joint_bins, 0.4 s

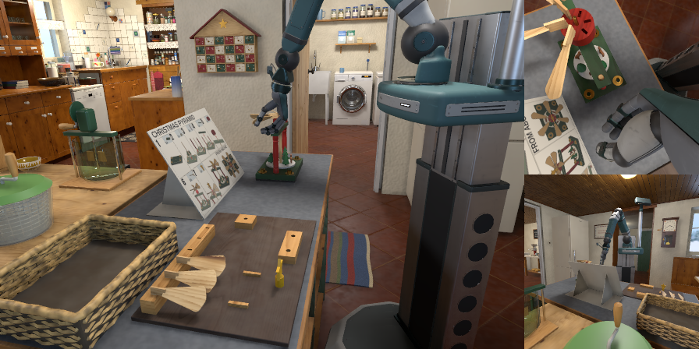R joints 34 31 125 9 146, 461 -261 226, 75 -10 -65, -66 -10 -75, 15, tips 15 32 124, 21 62 125, 4 62 125. Torso joints 800. Base. Camera 630 925 479, -13 -93 -34, -99 15 -3

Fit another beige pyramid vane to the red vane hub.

89 143 130 111 125 39 128 128 128 128 128 128 128 128 128 128 128 128 128
